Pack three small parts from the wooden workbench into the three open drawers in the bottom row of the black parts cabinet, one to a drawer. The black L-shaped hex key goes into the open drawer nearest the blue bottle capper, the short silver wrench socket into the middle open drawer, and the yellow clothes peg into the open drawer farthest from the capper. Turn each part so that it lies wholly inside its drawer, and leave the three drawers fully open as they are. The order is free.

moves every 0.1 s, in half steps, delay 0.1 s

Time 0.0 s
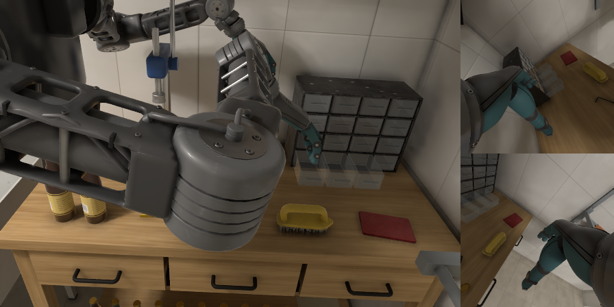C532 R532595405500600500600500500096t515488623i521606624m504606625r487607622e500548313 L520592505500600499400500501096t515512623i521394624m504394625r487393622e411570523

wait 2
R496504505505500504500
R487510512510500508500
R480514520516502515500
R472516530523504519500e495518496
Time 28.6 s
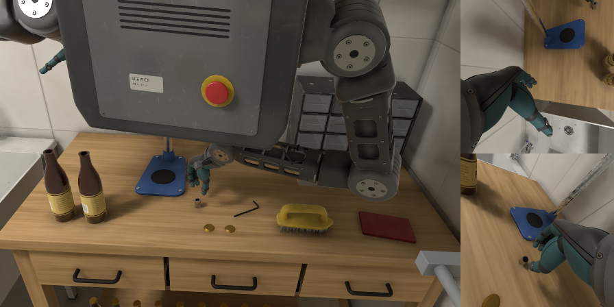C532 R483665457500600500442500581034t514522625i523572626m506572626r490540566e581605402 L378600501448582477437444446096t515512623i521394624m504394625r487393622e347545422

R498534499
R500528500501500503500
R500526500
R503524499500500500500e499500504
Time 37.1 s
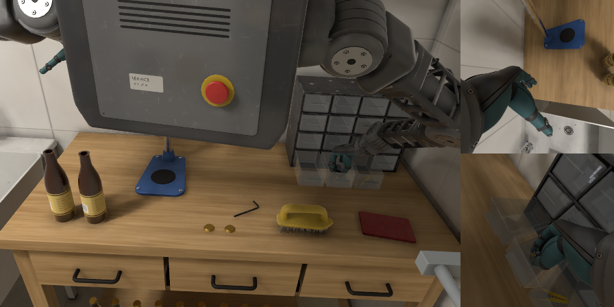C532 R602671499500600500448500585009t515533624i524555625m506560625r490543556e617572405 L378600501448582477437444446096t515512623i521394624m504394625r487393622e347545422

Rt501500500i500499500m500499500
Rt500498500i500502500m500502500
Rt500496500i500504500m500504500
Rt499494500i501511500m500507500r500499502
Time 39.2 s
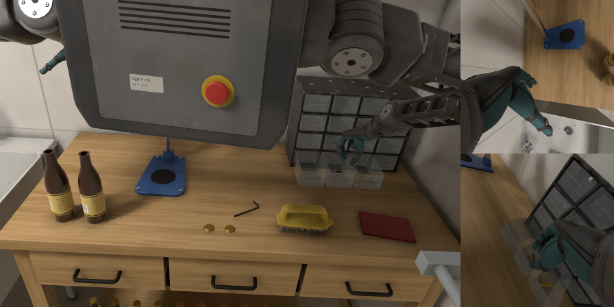C532 R602647484501600501448500585023t515528624i524566625m506566625r490540566e628549390 L378600501448582477437444446096t515512623i521394624m504394625r487393622e347545422

hold
hold
hold
Rt499496501i499506502m500496498
Rt499484502i497519503m499484486
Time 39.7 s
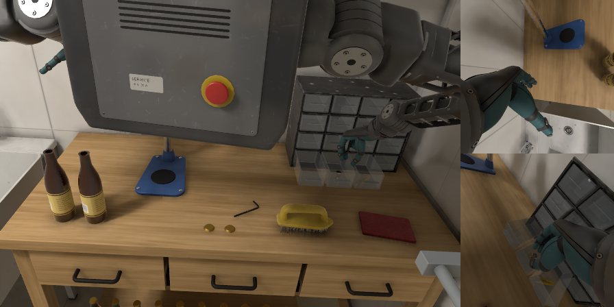C532 R602647484500600500448500585024t515528624i524566625m506566625r490540566e628549390 L378600501448582477437444446096t515512623i521394624m504394625r487393622e347545422

Rt499470501i494531500m499477466
Rt501468498i495531497m500483456
Rt501475497i494521496m501493469
Rm501499486
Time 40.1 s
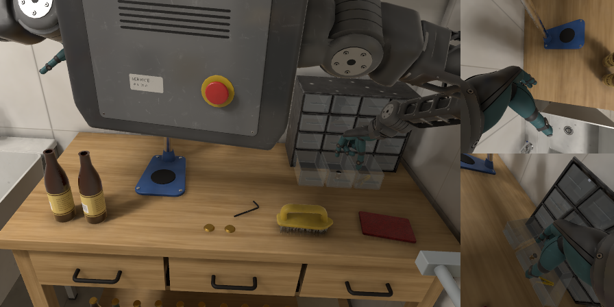C532 R602647484500600500448500585060t515497625i518600626m505542585r490540566e628549390 L378600501448582477437444446096t515512623i521394624m504394625r487393622e347545422

Rm501500495
Rm500501496
R496500499t500505501i500495501
R474500490t500515501i500488501
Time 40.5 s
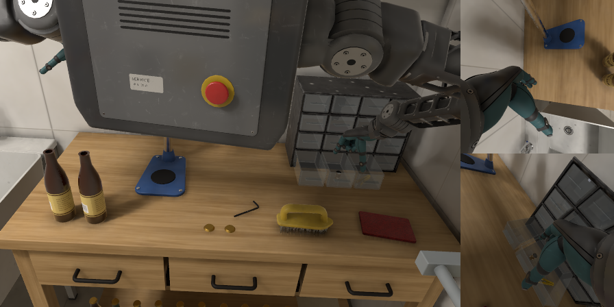C532 R602647484500600500448500585070t515488623i515604624m506543575r490540566e628549390 L378600501448582477437444446096t515512623i521394624m504394625r487393622e347545422

R446500479t500515500i500488501
R421502470t500512496i500493499
R408502465t500510490i500492490
R402502461t501512484i500490485
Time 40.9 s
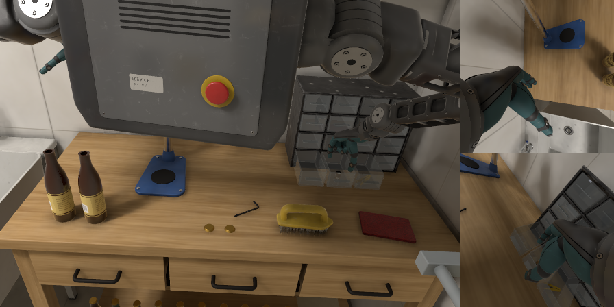C532 R589648479500600500448500585046t515505622i515590625m506543575r490540566e628549389 L378600501448582477437444446096t515512623i521394624m504394625r487393622e347545422

R401502463t501510486i501490483
R403502463t501512491i501491490
R403502463t500510497i501490496
R401502463t501511499i501488499
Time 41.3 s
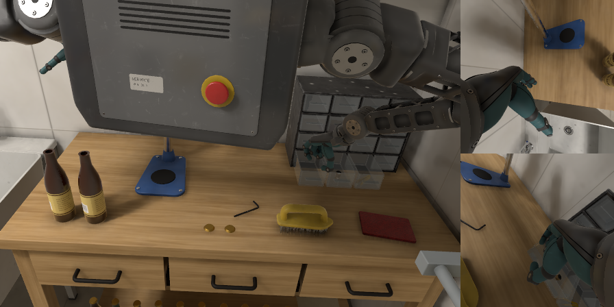C532 R568648471500600500448500585024t517520607i516575608m506543575r490540566e627553389 L378600501448582477437444446096t515512623i521394624m504394625r487393622e347545422

R403502463t499499500i500499500m500500499
R403504463t500501499i500499499m500500497r500500498
R403508463t500503500i500497500m500501500r500500501
R405516464t500497500i501496500r500500501e469566508
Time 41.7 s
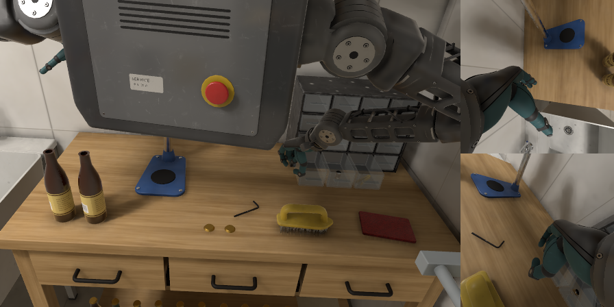C532 R547649463500600500448500585017t517525606i517570607m506543573r490541565e623565389 L378600501448582477437444446096t515512623i521394624m504394625r487393622e347545422

R412522467t500500499i501493499m500500499r500500499
R433520475t501501500i500500501m500500501r500500501
R452516480t501504499i500499499m500499500r500500499
R475510488t501503501i500500501m500500501r500500501
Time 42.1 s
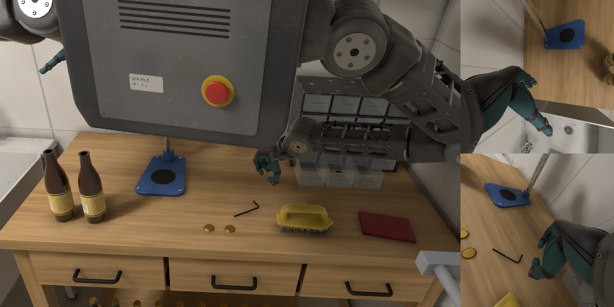C532 R530653457500600501448500585013t517526606i518565608m506544573r490540566e616577389 L378600501448582477437444446096t515512623i521394624m504394625r487393622e347545422

R487504495t500501500i500497499
R496502499t500503499i501495499m500500498r500500498
Rt500501500i500499500m500500501r500500501
Ri500502501r500500501
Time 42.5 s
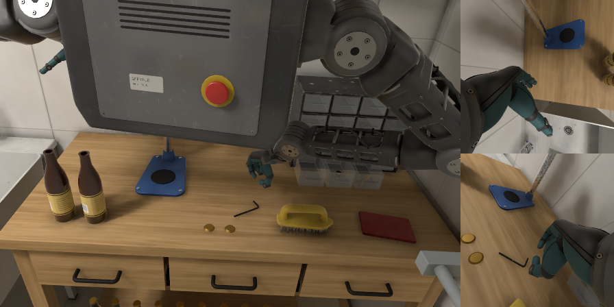C532 R528654455500600501448500585009t518529605i518562607m506543573r490540565e615578389 L378600501448582477437444446096t515512623i521394624m504394625r487393622e347545422

Rt500500501i499503501
R500502500
R496520499
R491542496497500501500
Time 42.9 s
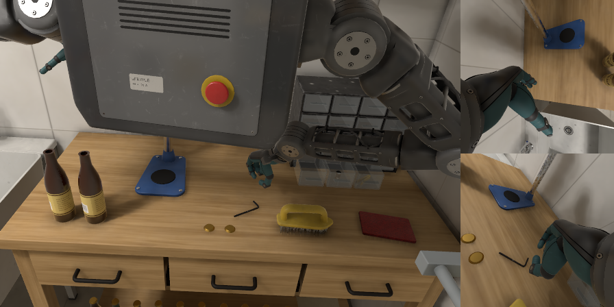C532 R528654455500600501448500585010t518529606i518565608m506543575r490540566e615579389 L378600501448582477437444446096t515512623i521394624m504394625r487393622e347545422

R485562494
R482570496
R481574493500502500500
R483570494
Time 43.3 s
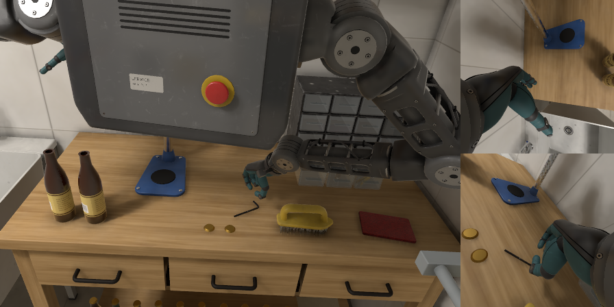C532 R524668454500600499448501585010t518530606i518565608m506543575r490540566e608587388 L378600501448582477437444446096t515512623i521394624m504394625r487393622e347545422

R489560496
R494548498
R498536499
R500526500
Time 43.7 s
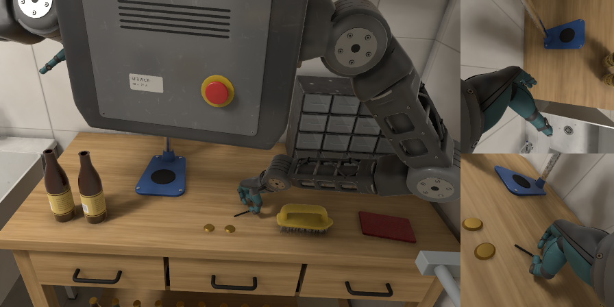C532 R522680454500600499449500586010t518530606i518565608m506543575r490540566e603592388 L378600501448582477437444446096t515512623i521394624m504394625r487393622e347545422

R500514500
hold
hold
Rt500505500i500496501
R501502498
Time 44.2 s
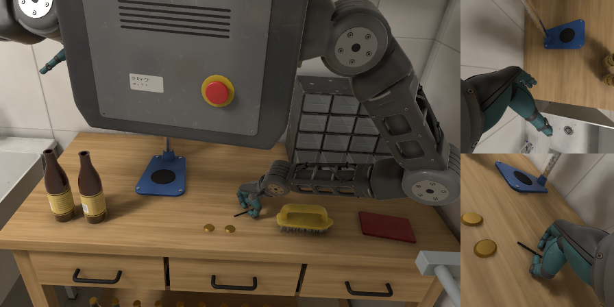C532 R522682454500600500449500586009t518530606i518564607m506543575r490540566e603593387 L378600501448582477437444446096t515512623i521394624m504394625r487393622e347545422

R501500498
Rt500502500i501495500
Ri501495500
Rt500497500i501495500
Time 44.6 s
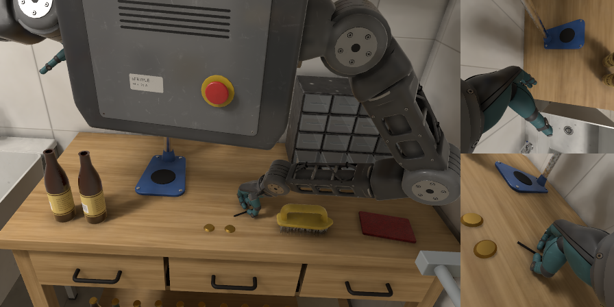C532 R522682454500600500449500586002t518535606i518559608m506543574r490540566e603593387 L378600501448582477437444446096t515512623i521394624m504394625r487393622e347545422

Rt500496500i500496500
Ri500496500
Ri500496500
Rt500502500i500499500
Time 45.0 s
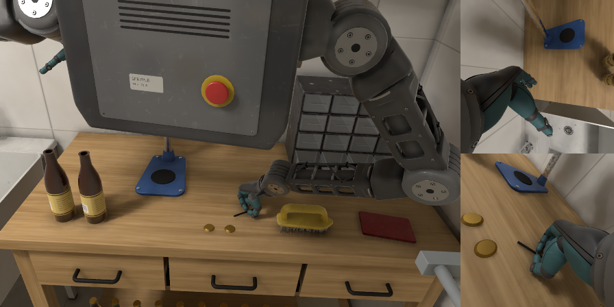C532 R522682454500600499449500586002t517531606i519554607m506543574r490540566e603593387 L378600501448582477437444446096t515512623i521394624m504394625r487393622e347545422

Rt500505498i500498498m500500498r500500498
R500502500t501508497i501495497m500500497r500500497
Rt501507497m500500497r500500497
Ri501495498m500500497r500500497
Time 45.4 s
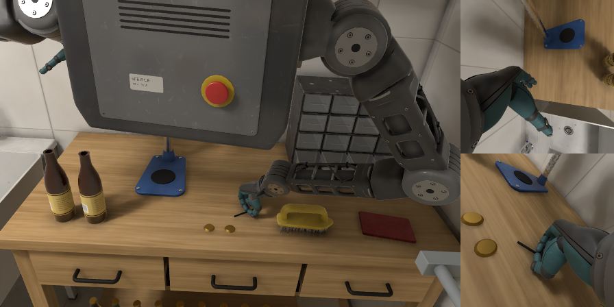C532 R522682454500600499449501586000t518535605i519552606m506543572r490541564e603593387 L378600501448582477437444446096t515512623i521394624m504394625r487393622e347545422

Rt500506498i501495498m500500497r500500497
Ri501494498m500500497r500500497
R500500500t500506497i501494497m500500497r500500497
R500492500m500500497r500501497
